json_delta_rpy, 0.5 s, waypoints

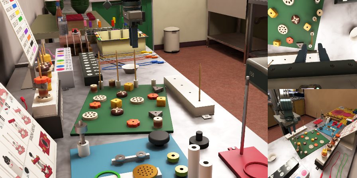R 593 -147 181, -1 0 -100, 12 -99 0, 30. Base. Camera 690 975 422, -7 -93 -35, -99 10 -5

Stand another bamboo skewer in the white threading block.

{"arm": {"position": {"x": 1.5, "y": 1.2, "z": -80.4}}}
